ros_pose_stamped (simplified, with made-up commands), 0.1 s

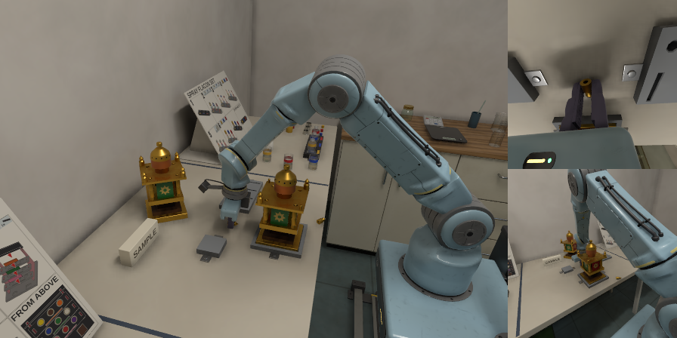R 593 -25 13, 7 1 -100, 13 -99 0, 13. Base. Camera 347 724 590, 22 -86 -46, -96 -26 3
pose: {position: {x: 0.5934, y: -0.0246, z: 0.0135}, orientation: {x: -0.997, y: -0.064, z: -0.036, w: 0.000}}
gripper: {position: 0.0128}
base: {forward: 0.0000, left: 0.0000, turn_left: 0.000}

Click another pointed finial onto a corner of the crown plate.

pose: {position: {x: 0.5916, y: -0.0233, z: 0.0328}, orientation: {x: -0.996, y: -0.080, z: -0.034, w: -0.018}}
gripper: {position: 0.0000}
base: {forward: 0.0000, left: 0.0002, turn_left: 0.000}
